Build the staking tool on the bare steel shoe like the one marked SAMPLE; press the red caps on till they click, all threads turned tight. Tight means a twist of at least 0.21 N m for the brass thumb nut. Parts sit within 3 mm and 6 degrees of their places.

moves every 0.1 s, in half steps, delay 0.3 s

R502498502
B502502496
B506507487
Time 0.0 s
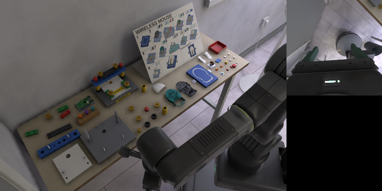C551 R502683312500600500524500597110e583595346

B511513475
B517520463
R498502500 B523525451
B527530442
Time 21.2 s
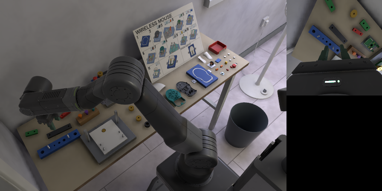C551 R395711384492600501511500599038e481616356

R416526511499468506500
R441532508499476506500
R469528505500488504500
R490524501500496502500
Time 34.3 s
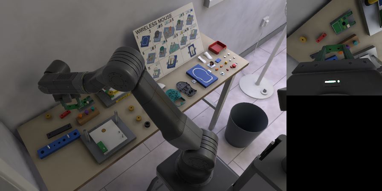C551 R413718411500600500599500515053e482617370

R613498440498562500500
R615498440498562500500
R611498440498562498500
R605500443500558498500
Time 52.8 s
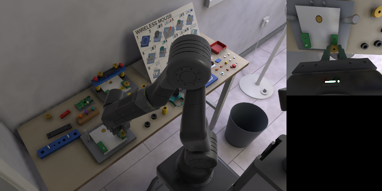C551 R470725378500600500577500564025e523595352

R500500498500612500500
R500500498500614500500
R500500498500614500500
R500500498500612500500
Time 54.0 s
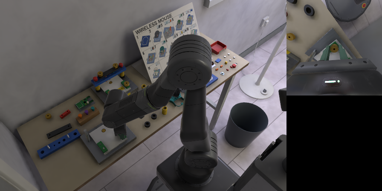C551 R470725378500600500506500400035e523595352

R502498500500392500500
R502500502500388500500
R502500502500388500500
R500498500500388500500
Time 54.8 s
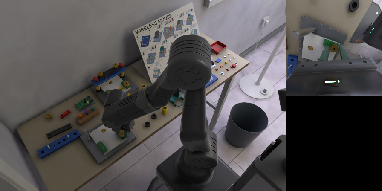C551 R470725378500600500595500468033e523595352

R500498500500388498500
R500498500500388500500
R500500500500388500500
R502500500500388500500
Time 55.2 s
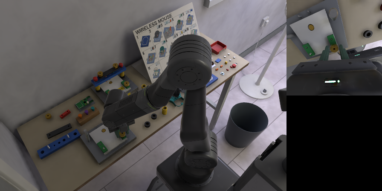C551 R470725378500600500591500541033e523595352

R502500500500388500500
R502498500500388500500
R500498500500388500500
R500498500500388500500
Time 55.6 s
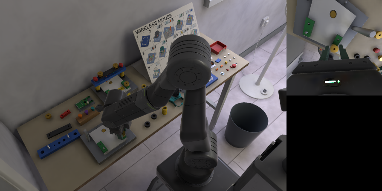C551 R470725378500600500520500598033e523595352

R502500500500388500500
R502500500500388500500
R500500500500388500500
R500500500500388500500
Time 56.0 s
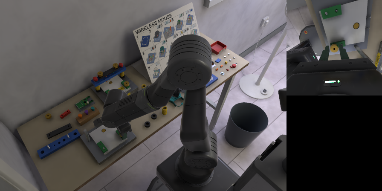C551 R470724378500600500440500580033e523595352

R502498500500388500500
R502498500500388500500
R502500500500388500500
R500500500500396500467
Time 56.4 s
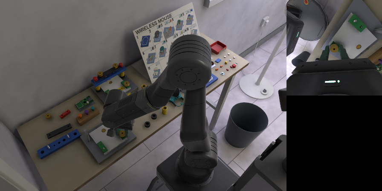C551 R470725378500600500400500508033e523595352

R500498500500436500500
R502498500500478500500
hold
R500500500
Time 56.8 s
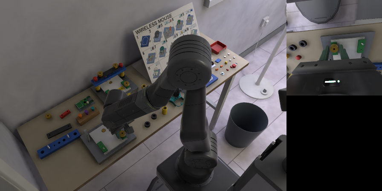C551 R470724378500600500421500439033e523595352

hold
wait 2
R500500500500546502500
R500500500500592502500
R500500500500610500500
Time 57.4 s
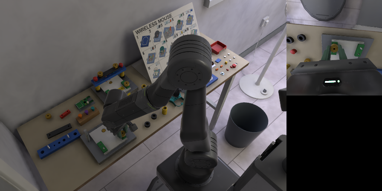C551 R470724378500600500434501425025e523595352

R500500500500612500500
R500500500500612502500
R500500500500612502500
R500500500500612500500
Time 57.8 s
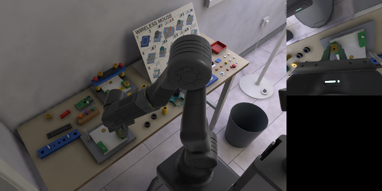C551 R470724378500600500404500471025e523595352

R500500500500612500500
R502500500500612502500
R502500500500612500500
R502500500500612500500
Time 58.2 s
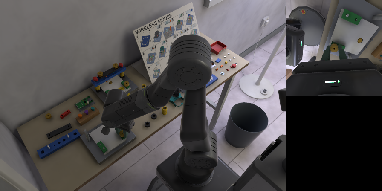C551 R470724378500600500415500552025e523595352

R502500500500612500500
R502500500500612500500
R502500500500612500500
R502500500500612500500
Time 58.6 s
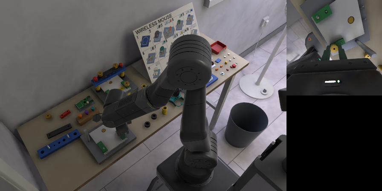C551 R470724378500600500472500596025e524595352

R502500498500612500500
R502500498500612500500
R502500498500612500500
R500500498500612500500
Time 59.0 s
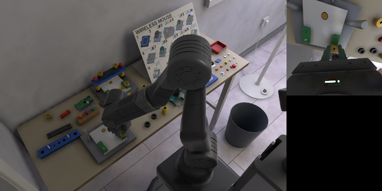C551 R470724378500600500562500578025e523595352

R500500498500612500500
R500500498500612500500
R500500498500612500500
R500500498500612500500
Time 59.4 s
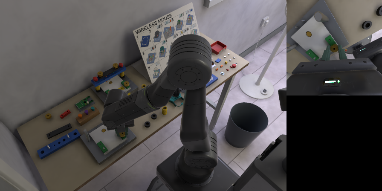C551 R470724378500600500600500506025e523595352

R500502498500612500500
R500502498500612500500
R500502500500604500510
R500502500500564500508
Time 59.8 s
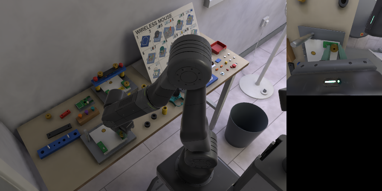C551 R470724378500600500578500437025e523595352

R500500500500524500500
hold
hold
hold
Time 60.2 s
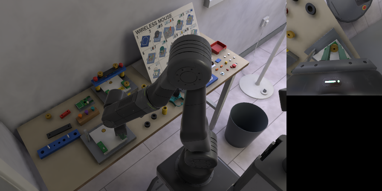C551 R470724378500600500509500400025e523595352

R500500500500490500500
R500500500500452500500
R502500500500412500500
R502500500500392500500
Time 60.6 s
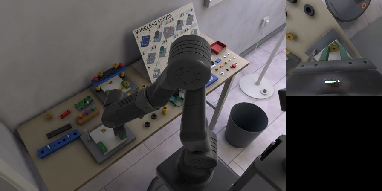C551 R470725378500600500506500400033e523595352

R502498500500388500500
R502498500500388500500
R502500500500388500500
R500500500500388500500
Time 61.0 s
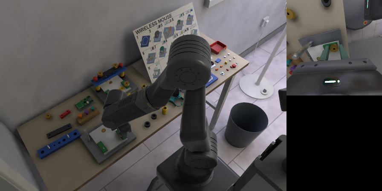C551 R470725378500600500549500413033e523595352

R500500500500388500500
R502500500500388500500
R502500500500388500500
R502498500500388498500
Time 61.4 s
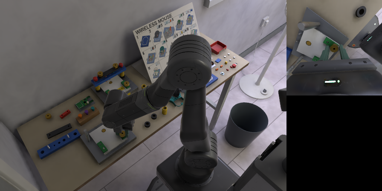C551 R470725378500600500600500490033e523595352

R500498500500388498500
R500500500500388500500
R502500500500388500500
R502500500500388500500
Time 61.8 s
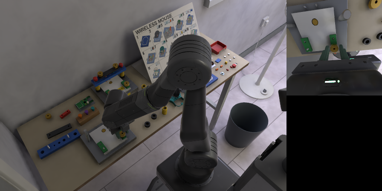C551 R470725378500600500573500568033e523595352

R500500500500388500500
R500500500500388500500
R502498500500388500500
R502498500500388500500
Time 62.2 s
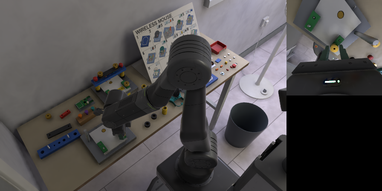C551 R470725378500600500498500600033e523595352

R502500500500388500500
R500500500500388500500
R500500500500388500500
R502500500500388500500
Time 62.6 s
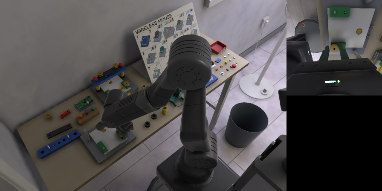C551 R470725378500600500431500572033e523595352

R502498500500390500500
R502498502500390500500
R500500502500396500467
R500500500500434500500
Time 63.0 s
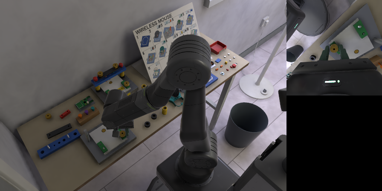C551 R470725378500600500401500486033e523595352

hold
R502498500500496502500
hold
hold
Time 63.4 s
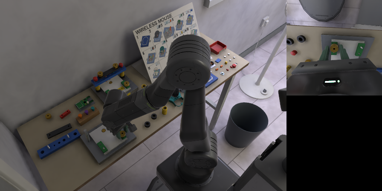C551 R470725378500600500433500426033e523595352

hold
hold
R500500500500548500500
R500500500500594500500
R500500500500610500500
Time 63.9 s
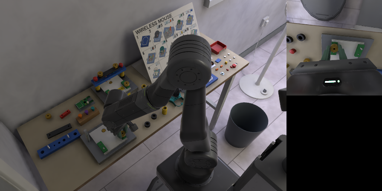C551 R470725378500600500435500424025e523595352

R500500500500612500500
R500500500500614500500
R500500500500612500500
R500500500500612500500
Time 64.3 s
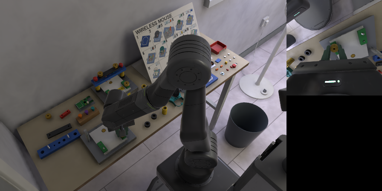C551 R470725378500600500405500470025e523595352

R500500500500612500500
R500500500500612500500
R500500500500612500500
R500500500500612500500
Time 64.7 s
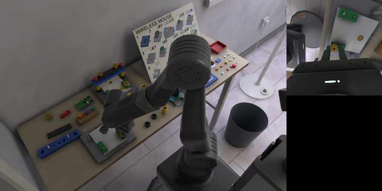C551 R470725378500600500421500561025e523595352

R500500500500612500500
R500500500500614500500
R500500500500614500500
R500500500500612500500
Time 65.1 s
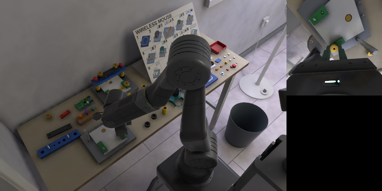C551 R470725378500600500493500600025e523595352

R500500500500612500500
R500500500500612500500
R500500500500612500500
R500500500500612500500
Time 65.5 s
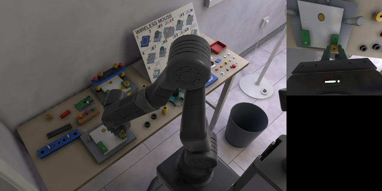C551 R470725378500600500562500578025e523595352

R500500500500612500500
R500500500500612500500
R500500500500612500500
R500500500500612500500
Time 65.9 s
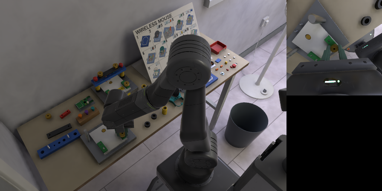C551 R470725378500600500600500495025e523595352

R500500500500612500500
R500500500500612500500
R500500500500606500510
R500500500500566500508
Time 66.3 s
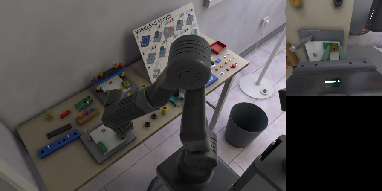C551 R470725378500600500562500422025e523595352

R500500500500524500500
hold
hold
hold
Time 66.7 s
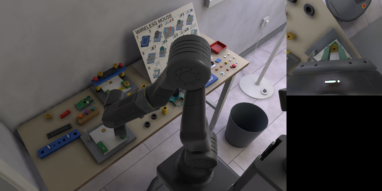C551 R470725378500600500506500400025e523595352

R502500500500490500500
R502500500500452500500
R502500500500412500500
R502500500500392500500
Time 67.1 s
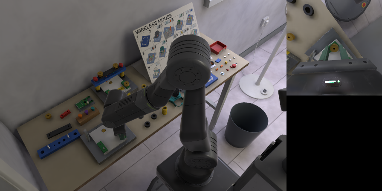C551 R469725378500600500506500400033e523595352

R502498500500388500500
R502498500500388500500
R500500500500388500500
R500500500500388500500
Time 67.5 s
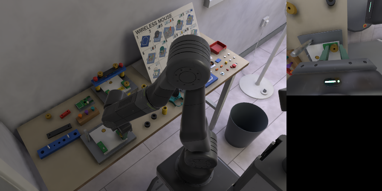C551 R470725378500600500566500425033e523595352

R502500500500388500500
R502500500500388500500
R502500500500388500500
R500498500500388500500
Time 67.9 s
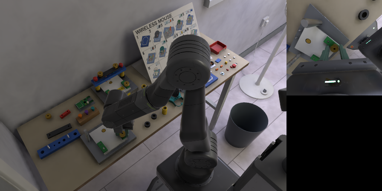C551 R469725378500600500600500499033e523595352

R500498500500388500500
R502500500500388500500
R502500500500388500500
R502500500500388500500
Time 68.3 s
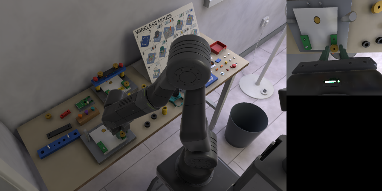C551 R470725378500600500567500575033e523595352

R500498500500388500500
R500498500502388500500
R500500500502388500500
R502500500500388500500
